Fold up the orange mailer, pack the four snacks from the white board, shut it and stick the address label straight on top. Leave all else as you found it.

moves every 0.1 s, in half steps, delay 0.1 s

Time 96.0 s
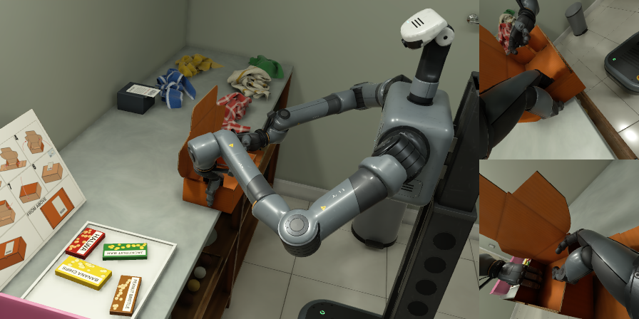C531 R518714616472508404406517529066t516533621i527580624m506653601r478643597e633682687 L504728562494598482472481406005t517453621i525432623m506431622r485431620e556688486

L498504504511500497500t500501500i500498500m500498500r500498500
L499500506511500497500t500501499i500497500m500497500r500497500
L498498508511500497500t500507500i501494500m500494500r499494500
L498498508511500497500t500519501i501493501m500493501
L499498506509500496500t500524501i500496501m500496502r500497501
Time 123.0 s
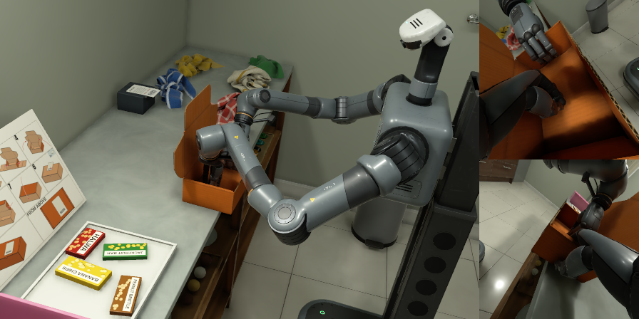C531 R523728623494598482469481407003t517548620i525567624m506569623r485570620e616693675 L505730585497599483488483402000t515454622i524449622m506450624r487449621e552690499

hold
Lt507467480i499515492m500510495
Lt505474486i499511495m500507497
Lt504481490i499506497m500504498
Lt503489495i500502500m500502500
R499498502499500502500 Lt502497498i500497501m500499501
R498500499514500496500 Lt501501499i500494502m500498502
R497500496525498491500 L500514496m500497502
R496502495531498490500i499481494m500492497r500495499 Lt500499499
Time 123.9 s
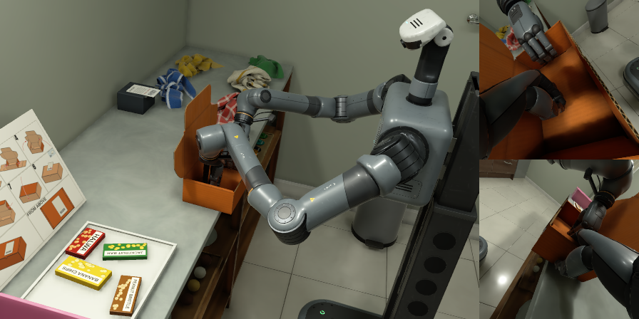C531 R523728623496599488468488406003t517549619i525568624m506570623r485571620e614691675 L505730585497598483488483402000t515458622i524449622m506450624r487449621e552690499

R496504495534500489500e463470498
R497506496536500488500 L499514497
R498508499529500489500 Lt500499499
R497510501
R498510504505502498500t506528483r500497500
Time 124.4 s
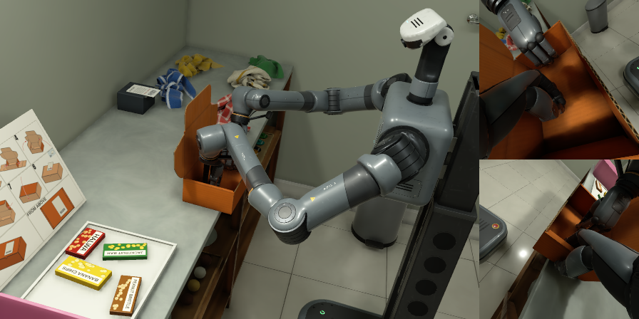C531 R523727622505598517470518406004t517548620i525568624m506569622r485569620e605684674 L505730585497599483488483402000t515459622i524449622m506450624r487449621e552690499

R500510504
hold
R500510504502500496500
hold
hold
